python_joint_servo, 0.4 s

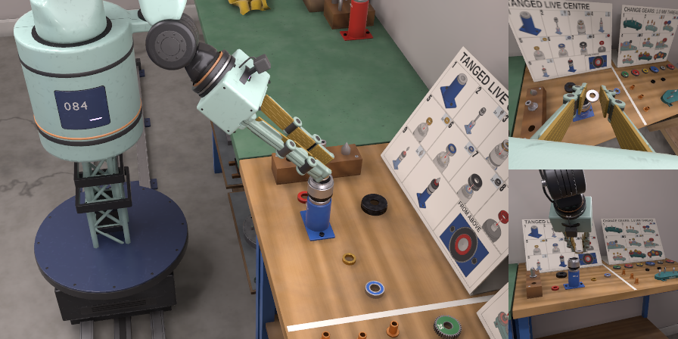R joints -21 36 127 120 39 19, 691 452 182, 30 70 -64, 92 -39 1, 33. Torso joints 159. Camera 1600 154 940, -76 15 -63, 19 98 0
arm.servo_j([-0.366, 0.628, 2.215, 2.098, 0.688, 0.325])
arm.gripper.move(0.033)
torso.move(0.159)

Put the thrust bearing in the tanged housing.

arm.servo_j([-0.384, 0.651, 2.239, 2.126, 0.719, 0.281])
arm.gripper.move(0.023)
